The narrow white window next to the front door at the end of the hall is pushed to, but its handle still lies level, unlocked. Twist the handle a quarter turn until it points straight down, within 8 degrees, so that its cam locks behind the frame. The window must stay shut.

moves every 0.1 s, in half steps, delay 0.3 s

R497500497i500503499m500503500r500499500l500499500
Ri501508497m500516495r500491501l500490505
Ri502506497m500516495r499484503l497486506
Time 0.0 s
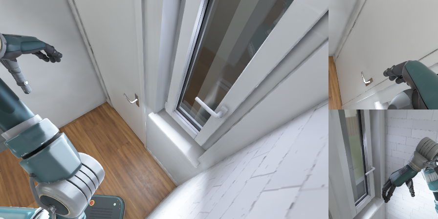C558 R418583325500600499506501600096t515488623i521606624m504606625r487607622l472604602e459591257

Ri503506497m501516494r497484502l496486506
Ri502506497m501515493r497484501l497485504
Rm500515492r499484500l498485503
Ri501507497m500513492r500484499l499485502
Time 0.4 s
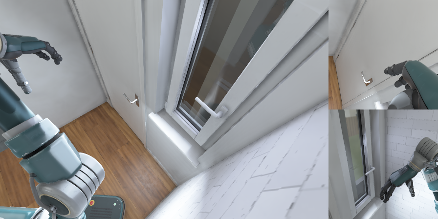C558 R418583325499600499506501600096t515488623i522610622m504621621r487595624l470593608e459591257

Ri501506497m500509495r501485498l501486501
Ri501506496m500506496r502485497l503486500
Ri500506496m500505497r502485496l505487499
Ri500506496m500505497r502486495l505488498
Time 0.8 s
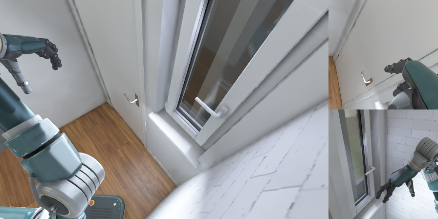C558 R418583325499600499506501600096t515488623i524616620m504639612r485574624l467574612e459591257

Ri501510493r502486494l505488497
Ri501510493m500504497r502487493l504490497
Ri501509493m500504497r502488492l503493497
Ri501508492m500504496r501489492l502496497
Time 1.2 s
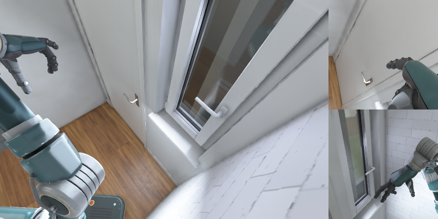C558 R418583325499600499506501600096t515488623i525623615m504647607r487555618l473557610e459591257

R495498495i501507493m500504497r501492493l502497498
R492498494i501508491r500495494l501497497
Ri501507493r501497495l501497497
Rm500500499r500499496
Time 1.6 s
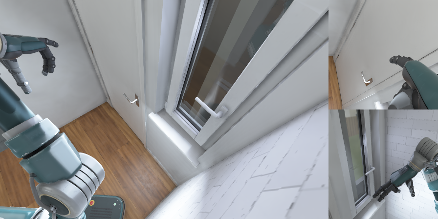C558 R418583325499600499506501600096t515488623i526635606m504652604r490540608l476548606e459591257

Ri500502498m500501498l502498497
Rm500503496r500500499l502498497
R499498496l502497497
R520490497499492504500l501497497
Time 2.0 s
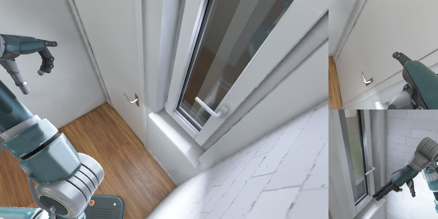C558 R417583325500600499506501600096t515488623i527643597m504653603r490536602l477545603e458591257

R547480498499482513500l501498497
R575476500501476518500l502498497
R587480501501472520500l502499497
R589486501504470524500l502498496
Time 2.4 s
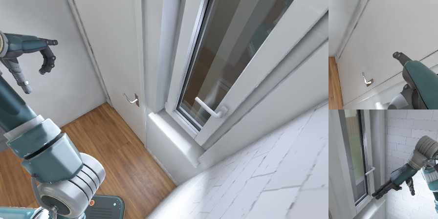C558 R420582324497600498502502600096t515488623i527643597m504655600r490536601l478541599e459591257

R583494502509470525500
R581504501515474523500
R577512502516476522500e570550491
R573518501519480524500
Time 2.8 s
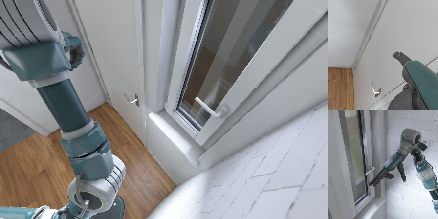C558 R438578325481598498481498598096t515488623i527643597m504655600r490536601l479539595e470597259

R565524503519484524500e571568502
R559530503518486522500e567584517
R552534502520488521500e560596531
R548534501522492521500e553600529
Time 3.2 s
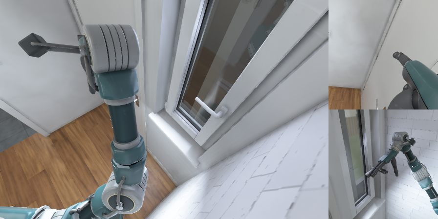C558 R454581327464593506467481593096t515488623i527643597m504655600r490536601l480539594e484607258

R546534500522494521500e543600530
R541534497522496521500e536598526
R539536498520498521500e527600524
R539538498520500521500e519600524
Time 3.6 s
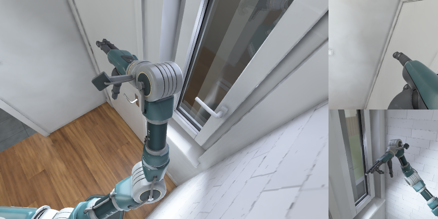C558 R466588329449585516465462586096t515488623i527643597m504655600r490536601l480539594e497626263

R537538500522502521500e512600522
R537540500523504523500e508604514
R537540500523506525500e504602514
R537542500521510525500
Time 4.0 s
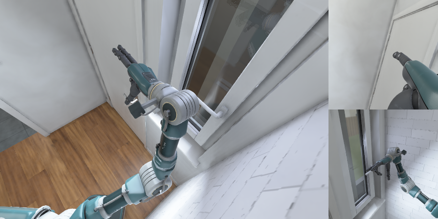C558 R475595330437572528472444578096t515488623i527643597m504655600r490536601l480539594e503647268

R537542500519514526500e501600487
R537542498520516528500e496600485
R532540502518516528500e490594486
R530538504514520527500e486586485
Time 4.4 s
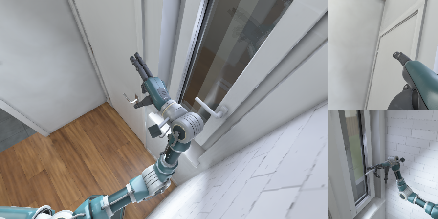C558 R483604331427553543488428569096t515488623i527643597m504655600r490536601l480539594e504669269

R528534505512522528500
R524530504510522528500
R522526504505524528500
R522520504503526526500
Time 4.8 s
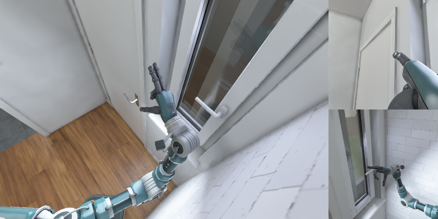C558 R491611332426531559514421559096t515488623i527643597m504655600r490536601l480539594e502688266

R519518503501526527500
R514516505499524527500
R512512505497524528500
R510508506495526526500e487524497
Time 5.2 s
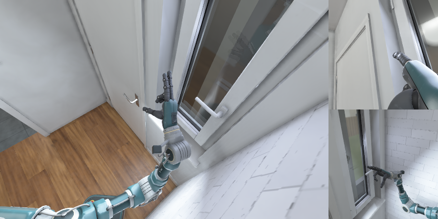C558 R498616334434514573540424551096t515488623i527643597m504655600r490536601l480539594e498702264

R507508504493526527500e486518504
R503506503491524527500
R501504502489524528500
R498500499489524528500
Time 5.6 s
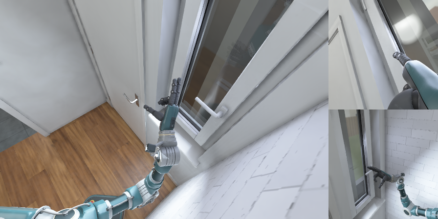C558 R502618336447504585564436543096t515488623i527643597m504655600r490536601l480539594e495709262

R495498497488524526500
R495498495489520522500
R495496495492516517500
R495498497494510510500
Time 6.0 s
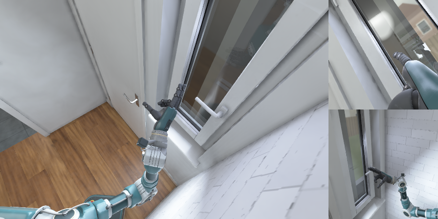C558 R503619337462502592582454535096t515488623i527643597m504655600r490536601l480539594e493710264

R495498497
R497498497500500500500
R497498497
R501500498500498500500
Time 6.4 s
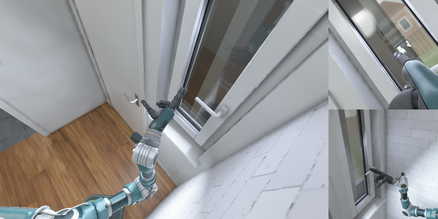C558 R503619337471503596589465528096t515488623i527643597m504655600r490536601l480539594e493708266

R531506498498494501500e502502493
R567514496494490502500e510498483
R589526499494488502500e514498475
R592534502494488502500e514498475
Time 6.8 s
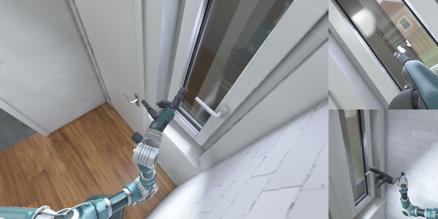C558 R504619337470503595589465529096t515488623i527643597m504655600r490536601l480539594e493708266

R573542503492488502500e511502478
R550544501492490500500e507504481
R525548500491494496500e500512484
R510550499489498491500e495518483
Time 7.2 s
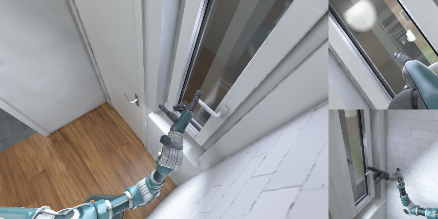C558 R522626338461507592586468539096t515488623i527643597m504655600r490536601l480539594e496708262

R504552499484502486500e498516478
R506554498481504482500e503510474
R512558497476506482500m491503495e507508471
R518566497475506484500m487504494
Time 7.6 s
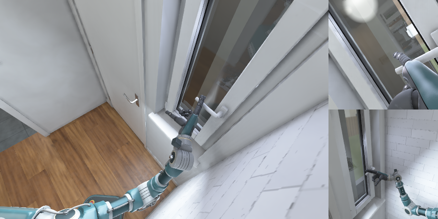C558 R528637338458515589583467545096t515488623i527643597m507656600r490536601l480539594e496710258

R524568496474508488500m487504494
R527564493475510490500m487505494
R532560487477514492500m487504495
R537556484478516496500m487503497
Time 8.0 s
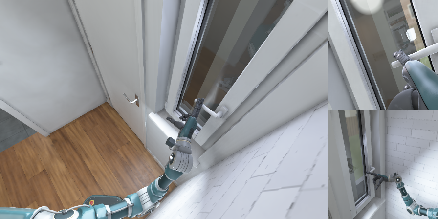C558 R529647337466535587578458547096t515488623i528643597m519659593r490536601l480539594e497711253

R540552479481518497500m487501501
R543548476485518498500m487500503e494512485
R547544475489520497500m487501503e491516488
R548540472491522498500m487502501e491518488
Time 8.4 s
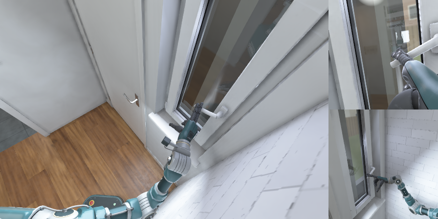C558 R533657335479552583574454548096t515488623i531642599m525659592r490536601l480539594e499712246

R548538472493522498500m487503500
R550532470497520497500m487502501
R550526470501520498500m487503499
R550522472505518497500m487506495e489516482
